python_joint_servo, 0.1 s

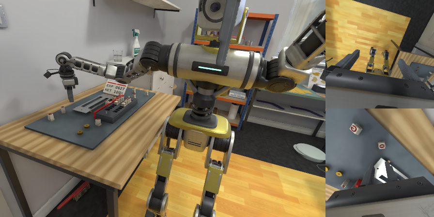R joints -47 43 81 81 -125 106 -20, 35 -685 95, 0 1 -100, -62 -78 -1, 30. L joints 141 11 -121 63 141 -100 42, 458 83 464, 0 0 -100, 0 -100 0, 110. Torso joints 406. Base. Camera 698 18 491, -87 -24 -43, -31 95 9
right.servo_j([-0.816, 0.747, 1.418, 1.415, -2.176, 1.853, -0.352])
right.gripper.move(0.030)
left.servo_j([2.469, 0.195, -2.107, 1.096, 2.469, -1.754, 0.739])
left.gripper.move(0.110)
torso.move(0.406)
base.move(0.000, 0.000, 0.000)

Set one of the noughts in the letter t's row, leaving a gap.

right.servo_j([-0.735, 0.847, 1.352, 1.230, -2.222, 1.782, -0.318])
left.servo_j([2.469, 0.195, -2.107, 1.097, 2.469, -1.754, 0.739])
